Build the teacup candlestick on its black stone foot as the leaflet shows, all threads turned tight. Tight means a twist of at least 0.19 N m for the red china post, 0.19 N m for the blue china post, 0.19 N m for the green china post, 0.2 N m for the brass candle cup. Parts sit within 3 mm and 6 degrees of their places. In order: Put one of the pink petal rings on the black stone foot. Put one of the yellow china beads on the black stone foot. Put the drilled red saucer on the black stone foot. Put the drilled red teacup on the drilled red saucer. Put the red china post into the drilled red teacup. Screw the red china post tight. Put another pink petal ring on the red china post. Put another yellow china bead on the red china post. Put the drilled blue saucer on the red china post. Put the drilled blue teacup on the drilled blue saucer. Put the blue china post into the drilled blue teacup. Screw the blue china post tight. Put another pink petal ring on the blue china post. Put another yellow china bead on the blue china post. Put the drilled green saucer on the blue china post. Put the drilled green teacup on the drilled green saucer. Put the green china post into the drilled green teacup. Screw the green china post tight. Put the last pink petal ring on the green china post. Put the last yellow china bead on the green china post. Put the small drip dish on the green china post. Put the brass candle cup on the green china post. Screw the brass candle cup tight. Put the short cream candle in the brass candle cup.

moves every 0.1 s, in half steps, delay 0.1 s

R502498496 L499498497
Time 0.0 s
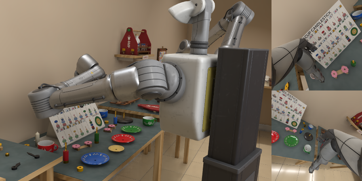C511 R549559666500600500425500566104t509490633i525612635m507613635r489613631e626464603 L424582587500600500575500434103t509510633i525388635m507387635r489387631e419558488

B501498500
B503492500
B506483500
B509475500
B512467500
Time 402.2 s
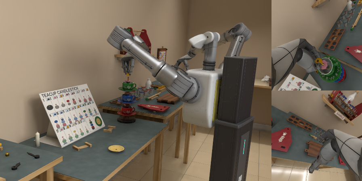C511 R589559778500600500424500565104t509490633i525612635m507613635r489613631e669482705 L488557717500600500556500417017t515470634i526437636m507435635r489453560e476500609

L500498496t498482495
L499498493t498482495
Lt498482495
Lt498482495
Lt498482495
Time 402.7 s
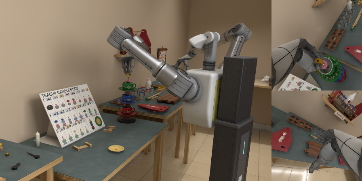C511 R589559778500600500424500565104t509490633i525612635m507613635r489613631e669482705 L488557716500600500556501417017t515470634i526437636m507435635r489453560e476500608

Lt498482495
Lt498483495
L499500497t498483495
L499504497t498482495
L500508496t498482495
L502510496t498482495
L501510498t498482495
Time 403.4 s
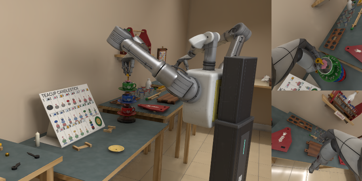C511 R589559778500600500424500565104t509490633i525612635m507613635r489613631e669482705 L488558716500600500556500417017t515470634i526437636m507435635r489453560e476500608

L501510498t498482495
L500510496t498483495
L500510496t498483495i499507497
L499508497500500500500t498482495
L501508498t497482495
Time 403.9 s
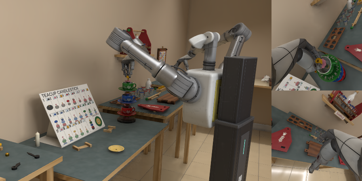C511 R589559778500600500424500565104t509490633i525612635m507613635r489613631e669482705 L488562716500600500556500417017t515470634i526437635m507435635r489453560e475502609

L501510498t497482495i499506498
L500510496t497482495
L500510496t497482495
L500510496t497482495
L499510497t497483495
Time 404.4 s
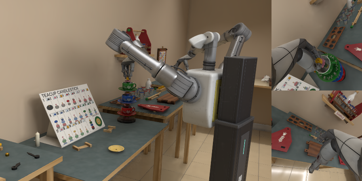C511 R589559778500600500424500565104t509490633i525612635m507613635r489613631e669482705 L488565716500600500556500417017t515470634i526437635m507435635r489453560e474503609

L499506497t497483495
Lt497482495
L502500496t497482495m499511494
Lt497482495
Lt497482495
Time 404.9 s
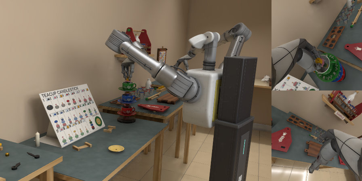C511 R589559778500600500424500565104t509490633i525612635m507613635r489613631e669482705 L488566716500600500556500417017t515470634i526437635m507435635r489453560e474504610

Lt497482495
Lt498487497i499504499m500508497
Lt499496499i500501500m500503499
Lt500501500i500499500m500499500
hold
Li500499500m500499500
Lt500501500i500499500
L499496497t500503500i500497500m500497500
